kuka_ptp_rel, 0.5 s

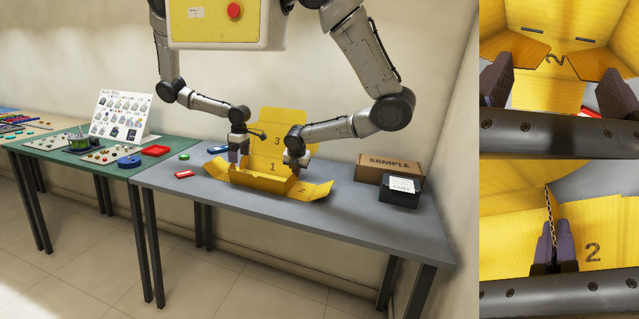R joints 11 41 -80 106 -5 -65 86, 255 -179 56, 38 -1 -93, -3 -100 -1, 2. L joints 28 27 -94 108 26 -80 -3, 219 62 94, 0 0 -100, -100 4 0, 94. Torso joints 582. Base. Camera -758 -396 503, 84 39 -37, 43 -90 2

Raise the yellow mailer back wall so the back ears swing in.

R: PTP_REL {A1 -0.07, A2 0.09, A3 0.00, A4 0.11, A5 -0.04, A6 -0.02, A7 0.00}
R: GRIP(28.1)
L: PTP_REL {A1 -0.18, A2 -0.11, A3 -0.06, A4 -0.53, A5 -0.14, A6 0.42, A7 -0.10}
L: GRIP(94.0)
